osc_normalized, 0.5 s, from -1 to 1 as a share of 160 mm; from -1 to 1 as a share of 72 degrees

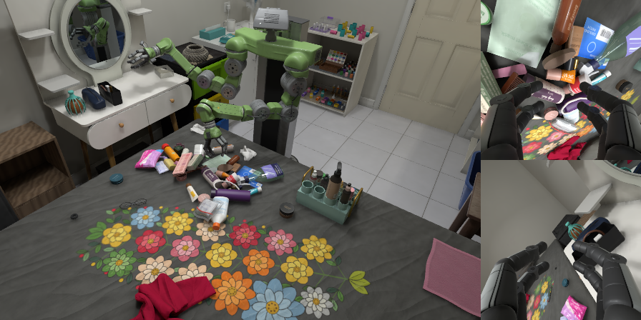R 476 -662 464, 97 -17 -17, -24 -65 -72, 40, tips 18 -28 147, 18 28 146, -18 28 147, -18 -28 147. L 511 21 142, 11 41 -90, -33 87 36, 56, tips 19 36 146, 18 -36 147, -18 -36 146, -18 36 146. Base. Camera 1530 908 1163, -64 -46 -62, -61 80 3

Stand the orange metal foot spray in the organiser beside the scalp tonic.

[0.000, 0.000, 0.000, 0.000, 0.000, 0.000, 0.36, 0.000, 0.000, 0.000, 0.000, 0.000, 0.000, 0.000, 0.000, 0.000, 0.000, 0.000, 0.000, -0.358, -0.608, -0.108, -0.144, 0.125, -0.337, 0.10, 0.000, 0.000, 0.000, 0.000, 0.000, 0.000, 0.000, 0.000, 0.000, 0.000, 0.000, 0.000, 0.000, 0.000, 0.000]
